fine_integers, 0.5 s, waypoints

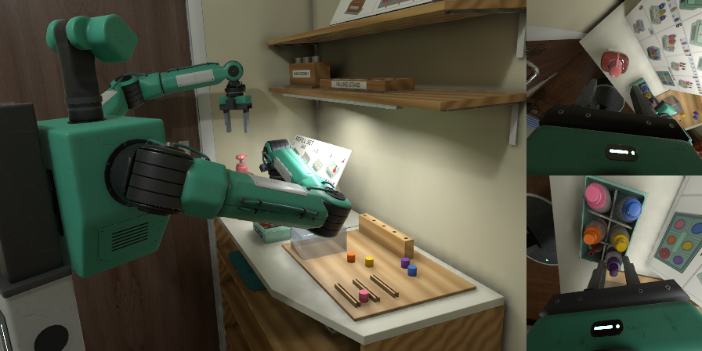R 612 -33 880, 0 -1 -100, 100 -3 0, 32. L 700 253 1128, 0 -1 -100, 33 -94 1, 64. Base. Camera -316 -936 1347, 67 70 -25, 71 -70 -6
61231,-3339,88042,22550,21793,-148,3171,69961,25292,112773,30894,5290,57,6391,0,0,0

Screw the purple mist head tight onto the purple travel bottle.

61172,-3300,89764,10207,29772,-181,3171,69882,25286,112826,30898,5288,79,6391,4,-5,-1
